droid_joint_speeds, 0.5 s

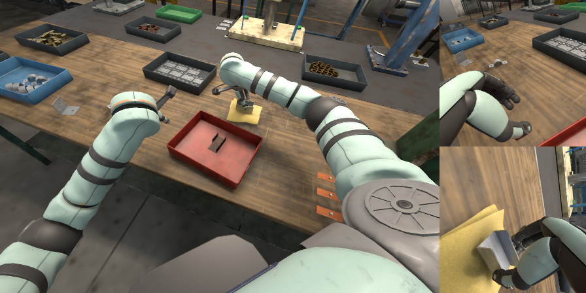R joints 62 52 -47 78 78 -124 95, 580 -382 46, -35 -29 -89, 82 -56 -14, 31, tips 13 16 104, 18 60 105, 3 59 105. L joints 56 8 -36 104 48 -124 142, 533 -49 126, 26 -51 -82, -85 -53 6, 29, tips 12 -19 104, 18 -61 105, 3 -61 105. Torso joints 240. Camera 133 -35 496, 52 -29 -81, -42 -91 5

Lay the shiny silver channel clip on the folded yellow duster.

[-0.03, -0.05, -0.03, -0.06, -0.09, 0.09, -0.03, 0.80, 0.000, -0.007, 0.003, -0.001, 0.005, 0.001, 0.000, 0.003, 0.002, 0.00, 0.00, 0.00, 0.00, 0.00, 0.00, 0.00, 0.63, 0.000, 0.000, 0.000, 0.000, 0.000, 0.000, 0.000, 0.000, 0.000, 0.000]
